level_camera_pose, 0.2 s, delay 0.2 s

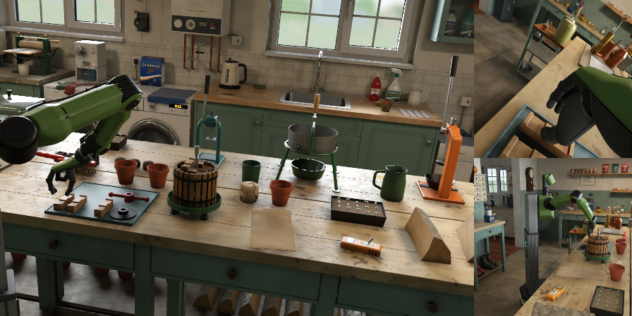R -569 696 1536, -12 99 -6, -99 -12 5, 31, tips 15 24 124, 23 69 125, 6 70 125, -10 40 66. Base. Camera 766, 2 33 95, 100 -7 0
R358674634488599494401488505031t500500500i500500500m500500500r500500500 B500500500

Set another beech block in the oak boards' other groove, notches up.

R358677634490599498401490507031m500501500r500500499
